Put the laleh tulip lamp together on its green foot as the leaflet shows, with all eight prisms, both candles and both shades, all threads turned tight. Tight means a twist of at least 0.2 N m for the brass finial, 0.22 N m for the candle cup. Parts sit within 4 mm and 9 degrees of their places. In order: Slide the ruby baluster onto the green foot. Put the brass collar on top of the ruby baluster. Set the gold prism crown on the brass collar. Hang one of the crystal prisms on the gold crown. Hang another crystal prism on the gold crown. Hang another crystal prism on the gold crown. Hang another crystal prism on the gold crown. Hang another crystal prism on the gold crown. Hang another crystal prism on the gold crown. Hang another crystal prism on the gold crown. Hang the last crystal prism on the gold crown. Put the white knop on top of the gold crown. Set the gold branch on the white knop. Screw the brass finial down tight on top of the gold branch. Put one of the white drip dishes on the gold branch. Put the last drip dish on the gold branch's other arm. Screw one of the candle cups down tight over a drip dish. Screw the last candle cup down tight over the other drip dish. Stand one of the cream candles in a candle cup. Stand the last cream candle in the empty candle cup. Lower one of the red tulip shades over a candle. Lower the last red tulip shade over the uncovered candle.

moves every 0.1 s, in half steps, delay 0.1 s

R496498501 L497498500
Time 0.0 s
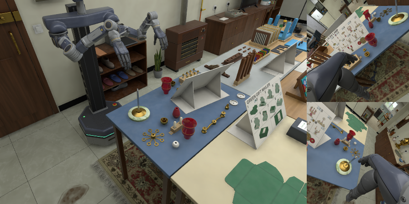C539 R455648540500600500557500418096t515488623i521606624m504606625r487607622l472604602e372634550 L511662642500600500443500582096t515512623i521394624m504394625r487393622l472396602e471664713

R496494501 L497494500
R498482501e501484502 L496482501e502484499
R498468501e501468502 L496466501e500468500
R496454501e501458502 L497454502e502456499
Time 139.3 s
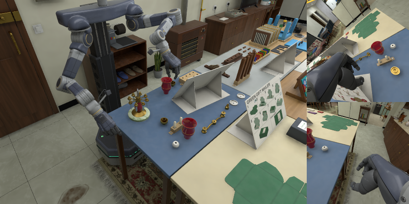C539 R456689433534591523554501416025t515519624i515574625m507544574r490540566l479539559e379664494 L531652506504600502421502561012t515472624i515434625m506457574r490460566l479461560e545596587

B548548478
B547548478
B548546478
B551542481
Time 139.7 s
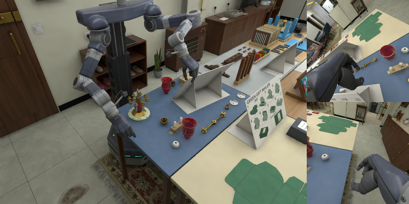C539 R475690430534591521548502412025t515519624i515574625m507544574r490540566l479539559e401664500 L555653497504600503425501566012t515472624i515434625m506457574r490460566l479461560e573596581

R487488523 B543539484
L474486525 B533535484
R479490512 B526529486
B520523489
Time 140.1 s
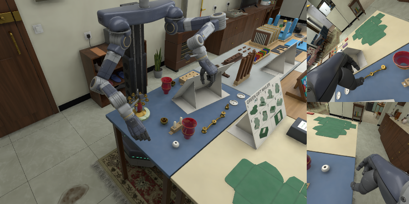C539 R492691426535592519543502410024t515519624i515574625m507544574r490540566l479539559e419666503 L576653488503600502428501570012t515472624i515434625m506457574r490460566l479461560e600593572

B514518492
B509512495
hold
hold
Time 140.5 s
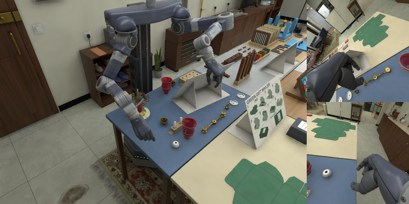C539 R499690425536591518541502409024t515519624i515574625m507544574r490540566l479539559e428666504 L584652485504600502431501572012t515472624i515434625m506457574r490460566l479461560e610593567

hold
hold
hold
hold
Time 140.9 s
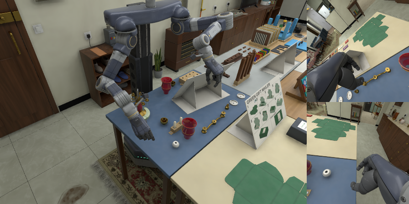C539 R497690425537591518540501409024t515519624i515574625m507544574r490540566l479539559e428666504 L583652486504600502431502572012t515472624i515434625m506457574r490460566l479461560e610593568

hold
hold
hold
hold
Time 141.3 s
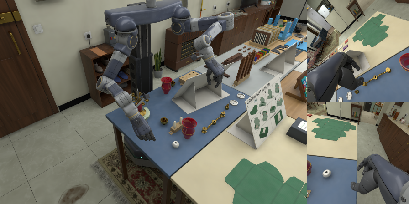C539 R498690425536591518541502409024t515519624i515574625m507544574r490540566l479539559e428666503 L584652486504600502431501572012t515472624i515434625m506457574r490460566l479461560e610594567

E498501
E481509
E453521
E425534
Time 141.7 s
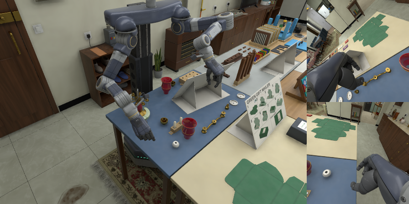C539 R498690425537591518541502409024t515519624i515574625m507544574r490540566l479539559e428666503 L583652486504600502431501572012t515472624i515434625m506457574r490460566l479461560e610593567

E411540
E420536
E447523
hold
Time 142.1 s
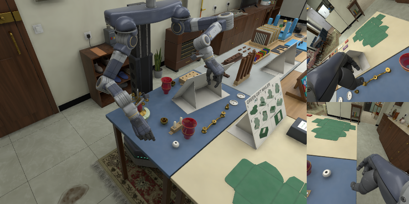C539 R498690425537591518541502409024t515519624i515574625m507544574r490540566l479539559e428666503 L583652486504600502431501572012t515472624i515434625m506457574r490460566l479461560e610593567

hold
hold
hold
hold
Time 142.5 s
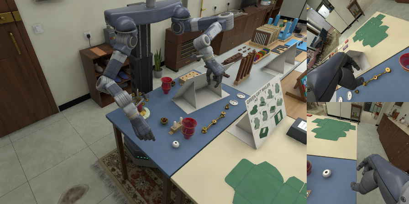C539 R498690425537591518541502409024t515519624i515574625m507544574r490540566l479539559e428666503 L583652486504600502431501572012t515472624i515434625m506457574r490460566l479461560e610593567

hold
R516510508499496502500t500496500i500505500
R536522514499490502500t500494500i500507500
R557534520496484503500i500506500
R571542523496482503500
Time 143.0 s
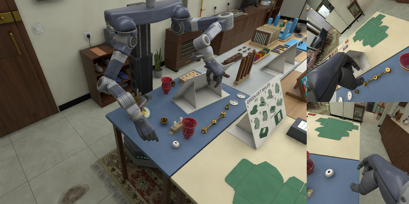C539 R503693426535592519545501411031t515515624i515579625m507544574r490540566l479539559e430667503 L583652486504600502431501572012t515472624i515434625m506457574r490460566l479461560e610593567

R579546526496480503500
R578548528496478503500e530496477
R572550525496480504500e530494475
R565548522496482503500e531496478
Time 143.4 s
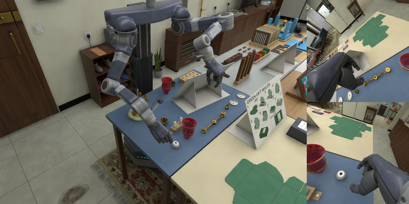C539 R520703432529593522559501419034t515513624i515580625m507544574r490540566l479539559e437668500 L584652486504600502431501572012t515472624i515434625m506457574r490460566l479461560e610593567

R551542519497484501500
R533534514497488501500
R513520509
R503506504
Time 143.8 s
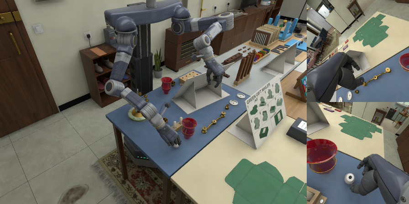C539 R530712435525594524567501426034t515513624i515580625m507544574r490540566l479539559e443668497 L584652486504600502431501572012t515472624i515434625m506457574r490460566l479461560e610594567

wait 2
R499502502
hold
R498500504
R499498506
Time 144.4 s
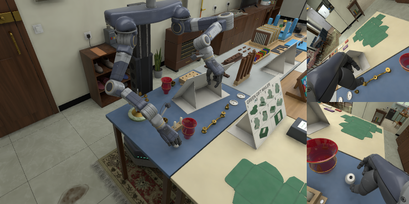C539 R530712435525594523567500426034t515513624i515580625m507544574r490540566l479539559e443668497 L584652486504600502431501572012t515472624i515434625m506457574r490460566l479461560e610594567

hold
R498500504
hold
hold
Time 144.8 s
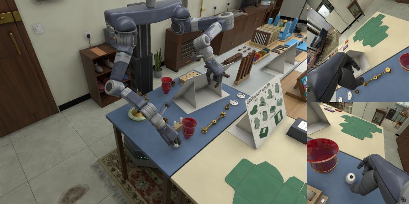C539 R530712436525594523567500426034t515513624i515580625m507544574r490540566l479539559e443668498 L584652486504600502431501572012t515472624i515434625m506457574r490460566l479461560e610594567

R506522505
R513544506498498499500
R513552509
R512546511
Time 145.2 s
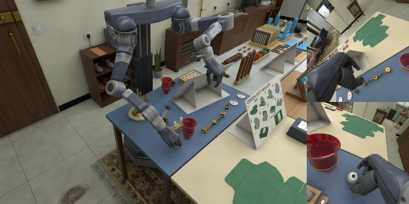C539 R531716437525594523568500426034t515513624i515580625m507544574r490540566l479539559e444670498 L583652486504600502431501572012t515472624i515434625m506457574r490460566l479461560e610594567

R507528508
R502510505
hold
hold
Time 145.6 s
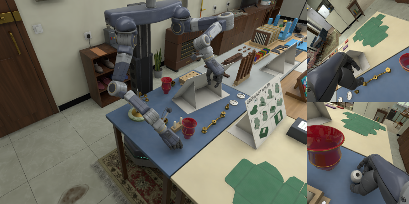C539 R533723438525594523568500426034t515513624i515580625m507544574r490540566l479539559e446671500 L584652486504600502431501572012t515472624i515434625m506457574r490460566l479461560e610594567

hold
hold
R500500500
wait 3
Rt501509500i500492500
R500500500500502500500t501513500i500488500
Rt500512500i500488500
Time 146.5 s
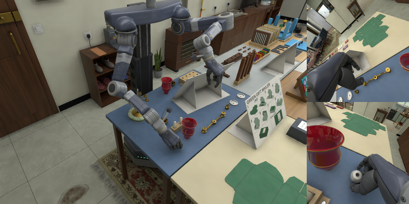C539 R533722438525594523568500426028t515517624i515576625m507544574r490540566l479539559e446671500 L584652486504600502431501572012t515472624i515434625m506457574r490460566l479461560e610594567

R501500503t499500500i500492500
Rt500503499i501496499r500500499
Rt501509498i501491498m500500497r500500497l500500497
R499502502t502516497i502490497
